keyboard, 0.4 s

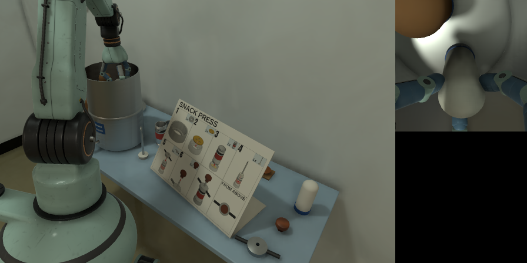R -289 445 979, 5 100 -4, 100 -5 1, 41, tips 0 -28 145, 24 16 145, -26 13 147. Base. Camera 727, 2 56 83, 100 -4 0

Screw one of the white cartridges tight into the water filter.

> f1 i4 e50 l2 x14 index -1 -1 -2
